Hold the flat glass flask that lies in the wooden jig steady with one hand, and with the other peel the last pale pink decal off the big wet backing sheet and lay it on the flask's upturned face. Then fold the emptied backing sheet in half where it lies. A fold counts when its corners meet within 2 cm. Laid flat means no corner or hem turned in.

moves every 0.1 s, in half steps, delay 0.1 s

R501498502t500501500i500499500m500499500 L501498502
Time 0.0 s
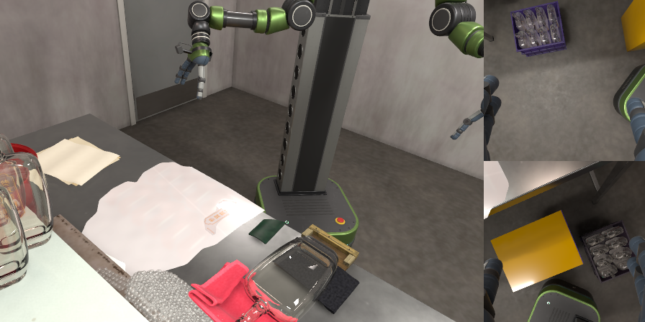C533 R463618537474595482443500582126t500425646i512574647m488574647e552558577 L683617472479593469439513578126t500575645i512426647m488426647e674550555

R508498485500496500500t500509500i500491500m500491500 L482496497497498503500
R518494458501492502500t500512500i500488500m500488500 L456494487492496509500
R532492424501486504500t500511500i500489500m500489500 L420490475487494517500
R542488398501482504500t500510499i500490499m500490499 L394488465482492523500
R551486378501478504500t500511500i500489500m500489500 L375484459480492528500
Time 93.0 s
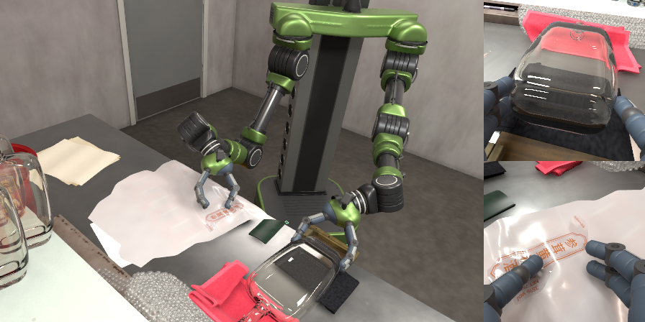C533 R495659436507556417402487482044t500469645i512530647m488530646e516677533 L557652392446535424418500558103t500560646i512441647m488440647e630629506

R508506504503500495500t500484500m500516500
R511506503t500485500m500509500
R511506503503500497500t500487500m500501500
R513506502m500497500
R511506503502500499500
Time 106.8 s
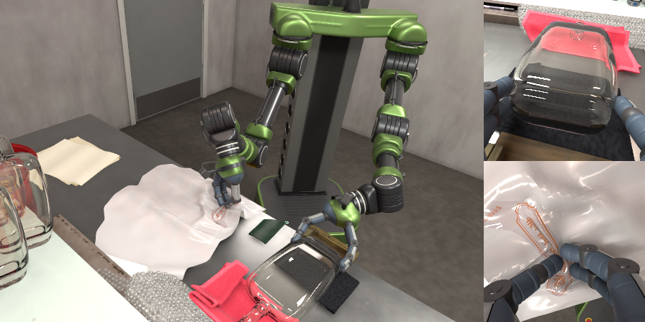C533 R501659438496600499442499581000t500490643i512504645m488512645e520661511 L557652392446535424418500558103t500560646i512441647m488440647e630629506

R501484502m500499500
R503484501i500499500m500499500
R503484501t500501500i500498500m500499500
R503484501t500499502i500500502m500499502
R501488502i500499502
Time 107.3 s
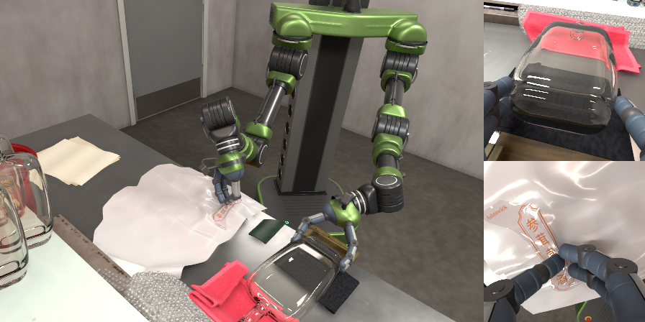C533 R501656438496600499442498582000t500492643i512503645m488510645e520660510 L557652392446535424418500558103t500560646i512441647m488440647e630629506

R501492502t500500502i500501501m500499501
Rt500503501m500496500
Ri500501500m500496500
Rt500503500m500496500
Rt500501500m500501500
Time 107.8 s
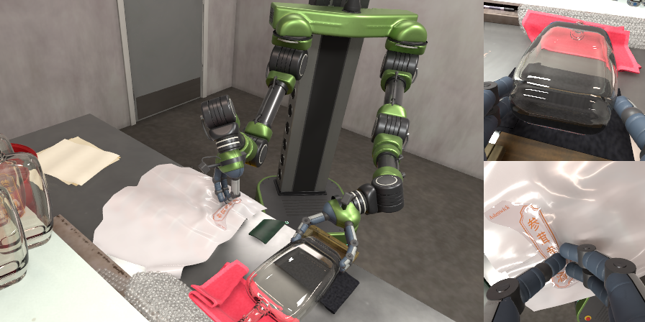C533 R501655438496600499442499582000t500493645i512504646m488507646e519659510 L557652392446535424418500558103t500560646i512441647m488440647e630629506

R503498501500496500500m500501500
R502500499500488500500t500495500i500505500m500506500
R503502495500478500500t500488500i500513500m500511500
R502502493500474500500t500485500i500516500m500513500
R503502495500474500500
hold
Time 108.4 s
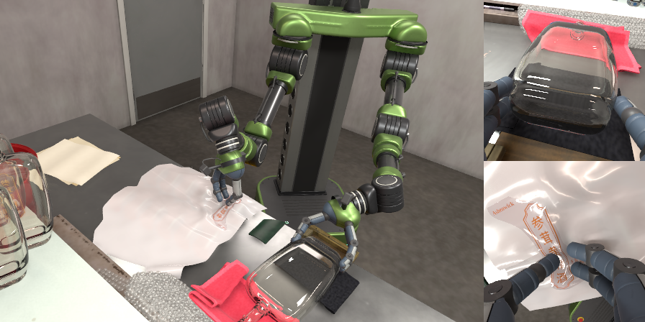C533 R501656437496600499435498576014t500484646i512514646m488516646e519658509 L557652392446535424418500558103t500560646i512441647m488440647e630629506

hold
hold
hold
R506504504500498500500t500501500i500499500
R509510508500496500500t500505498i500497499m500497499
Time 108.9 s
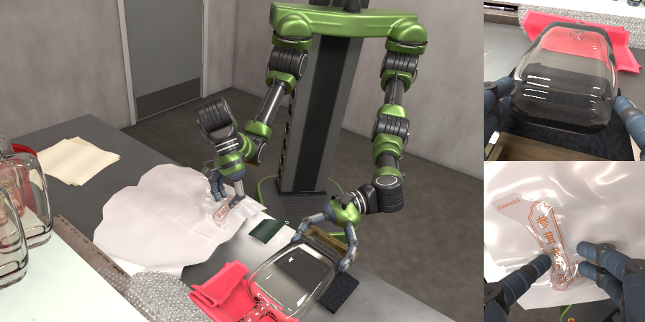C533 R502656437496600499429498571026t500478646i512521647m488521646e518657509 L557652392446535424418500558103t500560646i512441647m488440647e630629506

R511516507t500503500i500497500m500497500
R508516506t500502500i500499500m500499500
R506516504t500504499i500497499m500497499
R503514503t500501500i500499500m500499500
Rt500503499i500497500m500497500
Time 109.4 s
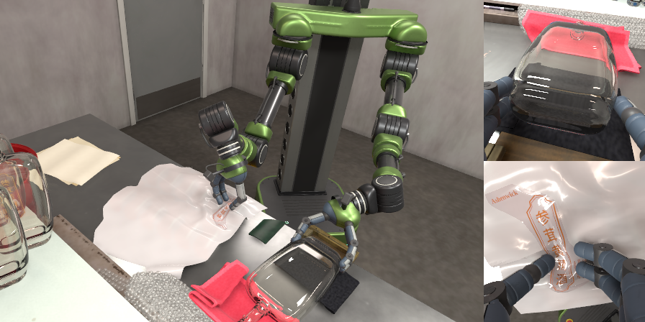C533 R503659438496600499428498570018t500483645i512518646m488518646e519659510 L557652392446535424418500558103t500560646i512441647m488440647e630629506

Rt500505498i500496499m500496499
Rt500505499
Rt500503499
Rt500500501m500500501
Rt500496502i500502502m500502502
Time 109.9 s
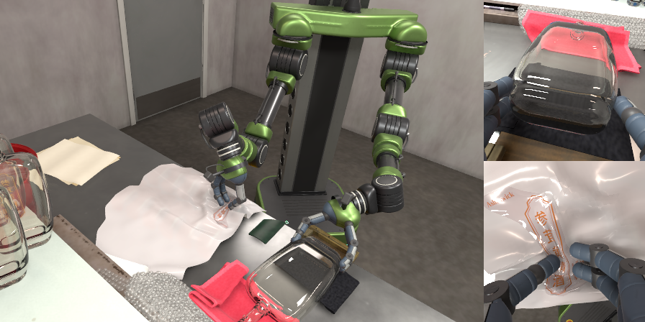C533 R503660438496600498428498570010t500487643i512514645m488515645e520660510 L557652392446535424418500558103t500560646i512441647m488440647e630629506

hold
Rt500501500i500499500m500498500
R501504502t500507498i500494498m500494499
Rt500510496i500491497m500492498
hold
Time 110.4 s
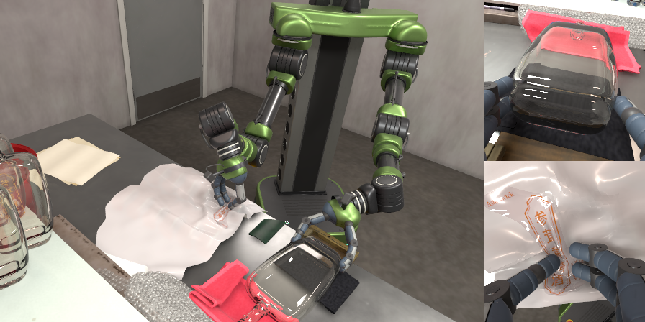C533 R503660438496600498428498570010t500487644i512514646m488514645e520660510 L557652392446535424418500558103t500560646i512441647m488440647e630629506

Rt500507497i500494498m500493498
hold
hold
hold
R503498501
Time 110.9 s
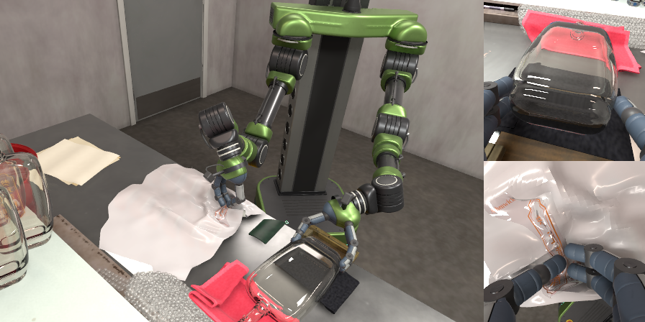C533 R503660438496600499428498570000t500493641i512509644m488510644e520660510 L557652392446535424418500558103t500560646i512441647m488440647e630629506

R503494501i500495499
R503492501
R501488502498500501500t500504499m500496499
R501486502t500504499i500495498
R501486502498502501500t500504499m500496499
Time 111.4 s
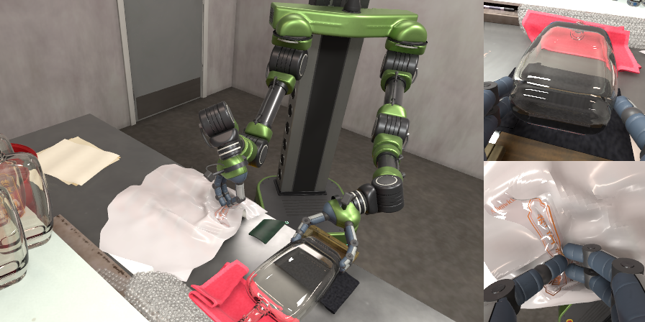C533 R503659438496600498428498570000t500494641i512507645m488507644e520660510 L557652392446535424418500558103t500560646i512441647m488440647e630629506

R501486504t500505499i500496498
R501486504
R501486502499502503500i500495498
R501486502t500505498m500495498
Rm500494498
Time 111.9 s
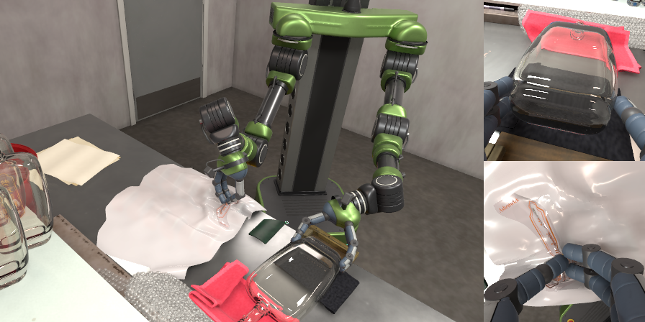C533 R503656438496600498429499570000t500495642i512507644m488508644e519659510 L557652392446535424418500558103t500560646i512441647m488440647e630629506

Ri500494498
hold
R503498501
Rt500506498
hold
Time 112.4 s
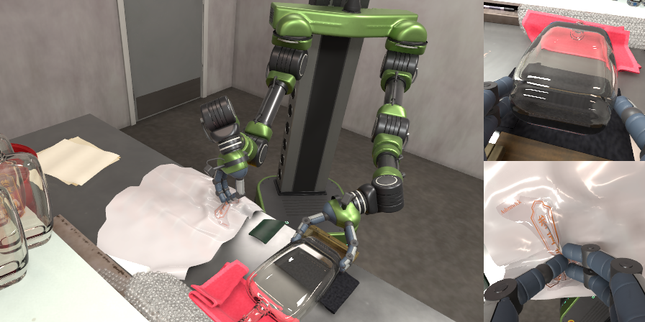C533 R503656438495600497429498571000t500495642i512507645m488507645e519658509 L557652392446535424418500558103t500560646i512441647m488440647e630629506

hold
Rt500506497i500493498m500493498
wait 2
Rt500507497i500493497
hold
Rm500493497
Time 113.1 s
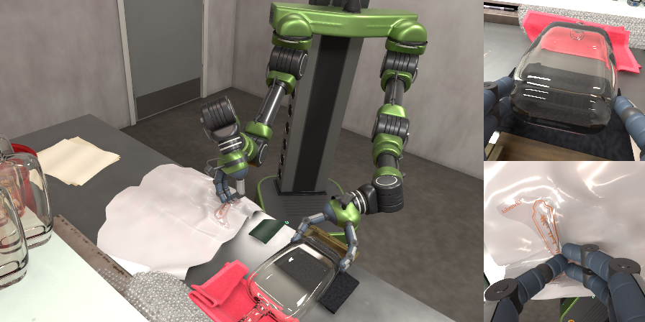C533 R503656438495600497429498571000t500495643i512506645m488507645e519658509 L557652392446535424418500558103t500560646i512441647m488440647e630629506

hold
R501494504498500501500
R505482509490500509500t500500499i500500499m500499499
R509472514481500519500t500489502i500510501m500509501
R515472520473498526500t500482502i500516501m500515501
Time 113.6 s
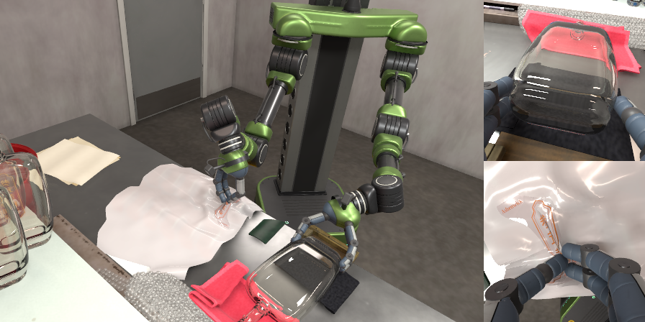C533 R503655438494600496429499571000t500495643i512506645m488507645e520659509 L557652392446535424418500558103t500560646i512441647m488440647e630629506

R516476524468494530500t500483502i500515501m500515501
R518484528466492530500m500510501
R518488530466490530500
R517490532465488528500
R519490532465488528500
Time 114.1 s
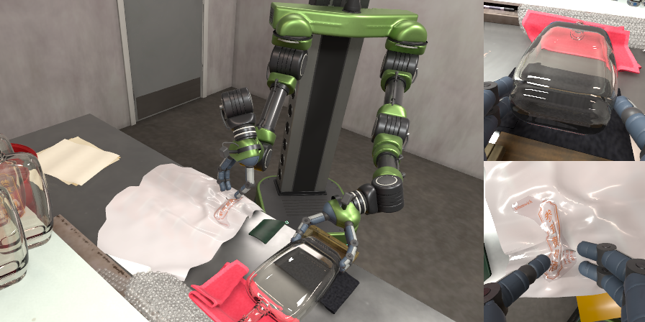C533 R505651442476594475427500568028t500476645i512522646m488522647e525668516 L557652392446535424418500558103t500560646i512441647m488440647e630629506

R519492532466488530500
R519494532468488530500
R517496532473484532500
R516498529479478532500
R515502527483474533500
